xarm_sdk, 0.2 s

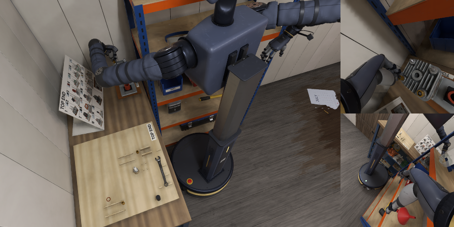R 18 -468 241, 0 0 -100, 13 99 0, 96, tips 15 -12 123, 21 106 124, 4 106 125, -13 107 122, -28 104 102. L 652 266 188, 1 0 -100, -67 75 -1, 0, tips 16 -54 119, 24 -48 125, 5 -41 120, -10 -43 56, -22 -42 51. Base. Camera -430 560 1135, 47 -30 -83, -59 -81 -4
right.set_servo_cartesian([18.1, -467.9, 241.5, 179.8, -0.1, 172.4])
right.set_gripper_position(850)
right.move_thumb(15.0, -12.0, 123.1)
right.move_index(21.1, 105.7, 124.2)
right.move_middle(4.0, 106.2, 125.3)
right.move_ring(-12.5, 106.7, 121.6)
right.move_little(-28.1, 104.4, 102.2)
left.set_servo_cartesian([652.2, 265.9, 187.7, -179.6, 0.3, -138.3])
left.set_gripper_position(0)
left.move_thumb(16.0, -53.6, 118.8)
left.move_index(23.8, -48.0, 125.0)
left.move_middle(5.3, -41.3, 120.5)
left.move_ring(-10.2, -42.7, 55.9)
left.move_little(-21.8, -42.0, 50.9)
base.move(0.0, 0.0, 0.0)

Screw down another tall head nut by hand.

right.set_servo_cartesian([17.5, -466.5, 242.0, 179.8, -0.1, 172.4])
right.move_thumb(14.9, -11.9, 123.1)
right.move_index(21.1, 105.6, 124.3)
right.move_middle(3.9, 106.2, 125.3)
left.set_servo_cartesian([649.2, 266.9, 185.3, -180.2, 0.2, -153.7])
left.move_thumb(19.3, -68.9, 109.7)
left.move_index(18.0, -30.9, 116.9)
left.move_middle(4.2, -34.9, 115.9)
left.move_ring(-10.5, -42.7, 55.9)
left.move_little(-21.0, -41.2, 51.0)
